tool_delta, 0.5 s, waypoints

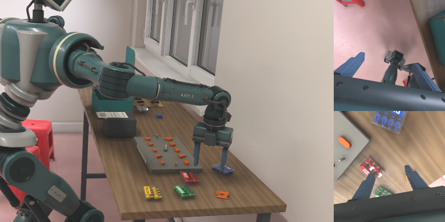R 172 517 1317, 0 100 5, 95 2 -30, 70. L -464 419 2049, -1 100 0, 90 1 -44, 110. Base. Camera 584, 2 27 96, 100 -9 0

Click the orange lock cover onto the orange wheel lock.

R457555515499497496500 L500500500 B500500500
